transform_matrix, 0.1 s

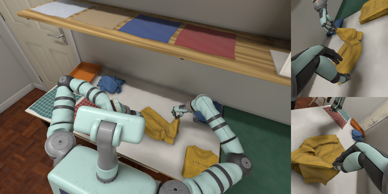R 540 -156 930, -1 1 -100, 9 100 1, 0, tips 10 34 105, 17 36 103, 3 44 104. L 393 40 952, 0 1 -100, -76 64 0, 40, tips 13 -13 104, 18 -66 106, 3 -66 106. Base. Camera -2 -145 1641, 64 22 -74, 38 -92 5
right matrix: -0.996 0.085 -0.005 0.540 0.085 0.996 0.007 -0.156 0.006 0.007 -1.000 0.930; gripper: 0.000; thumb: 0.010 0.034 0.105; index: 0.017 0.036 0.103; middle: 0.003 0.044 0.104
left matrix: -0.644 -0.765 0.005 0.393 -0.765 0.644 0.007 0.040 -0.008 0.001 -1.000 0.952; gripper: 0.040; thumb: 0.013 -0.013 0.104; index: 0.018 -0.066 0.106; middle: 0.003 -0.066 0.106
base: 0.000 0.000 0.000

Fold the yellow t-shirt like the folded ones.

right matrix: -0.996 0.086 -0.002 0.551 0.086 0.996 0.005 -0.157 0.003 0.005 -1.000 0.919; thumb: 0.019 0.074 0.079; index: 0.015 0.016 0.090; middle: 0.004 0.031 0.098
left matrix: -0.644 -0.765 0.005 0.393 -0.765 0.644 0.006 0.040 -0.007 0.000 -1.000 0.952; thumb: 0.012 -0.013 0.105; index: 0.019 -0.066 0.106; middle: 0.002 -0.067 0.105
